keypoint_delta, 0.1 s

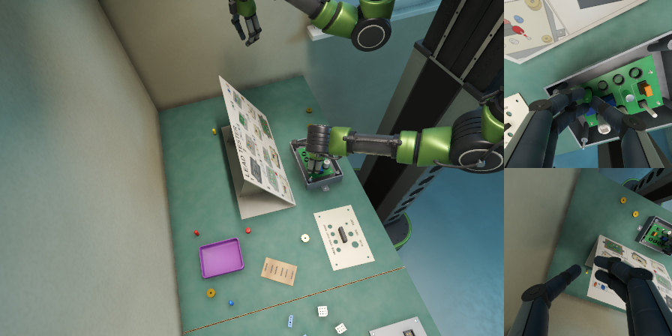R -71 579 855, 0 100 0, 68 0 -73, 18, tips 0 -18 146, 12 17 146, -12 17 146. L 138 870 526, -3 100 -7, 26 7 96, 1, tips 0 10 146, 12 -12 147, -12 -5 145. Base. Camera 926, -8 85 52, 100 9 0

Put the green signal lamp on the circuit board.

R500500500503500497497500503t500501500i500501500m500500500 L500500500499500495501501504t500501500i500500500m500500501 B500500500
